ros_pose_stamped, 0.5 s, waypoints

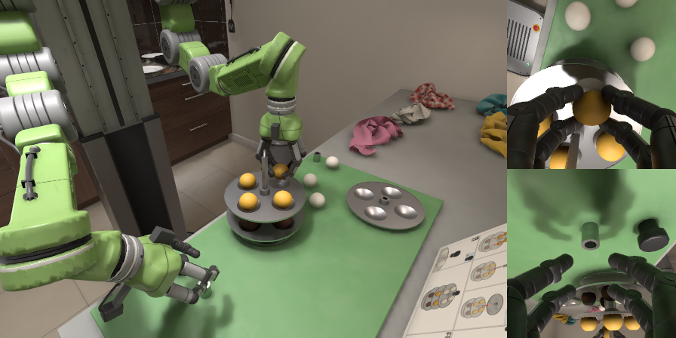R 560 -164 91, 0 62 -79, -100 1 0, 35, tips 19 -26 147, 18 25 147, -18 25 147, -18 -25 147. L 520 127 146, 0 1 -100, 94 35 1, 17, tips 19 17 146, 18 -16 146, -18 -16 146, -18 16 146. Base. Camera 852 -306 503, -59 60 -55, 73 68 -3
right_pose: {position: {x: 0.5602, y: -0.1641, z: 0.0911}, orientation: {x: -0.666, y: 0.671, z: 0.230, w: 0.230}}
right_gripper: {position: 0.0349}
right_thumb: {thumb_x: 0.0186, thumb_y: -0.0257, thumb_z: 0.1468}
right_index: {index_x: 0.0184, index_y: 0.0252, index_z: 0.1467}
right_middle: {middle_x: -0.0184, middle_y: 0.0253, middle_z: 0.1467}
right_ring: {ring_x: -0.0184, ring_y: -0.0254, ring_z: 0.1467}
left_pose: {position: {x: 0.5199, y: 0.1268, z: 0.1461}, orientation: {x: -0.568, y: -0.823, z: -0.004, w: 0.000}}
left_gripper: {position: 0.0169}
left_thumb: {thumb_x: 0.0186, thumb_y: 0.0167, thumb_z: 0.1460}
left_index: {index_x: 0.0184, index_y: -0.0162, index_z: 0.1461}
left_middle: {middle_x: -0.0184, middle_y: -0.0158, middle_z: 0.1460}
left_ring: {ring_x: -0.0184, ring_y: 0.0158, ring_z: 0.1456}
base: {forward: 0.0000, left: 0.0000, turn_left: 0.000}

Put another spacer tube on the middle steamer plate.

right_pose: {position: {x: 0.5604, y: -0.1637, z: 0.0911}, orientation: {x: -0.666, y: 0.671, z: 0.230, w: 0.230}}
right_gripper: {position: 0.0351}
right_thumb: {thumb_x: 0.0186, thumb_y: -0.0258, thumb_z: 0.1469}
right_index: {index_x: 0.0184, index_y: 0.0254, index_z: 0.1470}
right_middle: {middle_x: -0.0184, middle_y: 0.0257, middle_z: 0.1468}
right_ring: {ring_x: -0.0184, ring_y: -0.0256, ring_z: 0.1470}
left_pose: {position: {x: 0.5204, y: 0.1226, z: 0.1377}, orientation: {x: -0.567, y: -0.824, z: -0.002, w: -0.001}}
left_gripper: {position: 0.0017}
left_thumb: {thumb_x: 0.0184, thumb_y: 0.0139, thumb_z: 0.1451}
left_index: {index_x: 0.0184, index_y: -0.0116, index_z: 0.1451}
left_middle: {middle_x: -0.0184, middle_y: -0.0123, middle_z: 0.1448}
left_ring: {ring_x: -0.0184, ring_y: 0.0120, ring_z: 0.1445}
base: {forward: -0.0003, left: -0.0003, turn_left: 0.000}
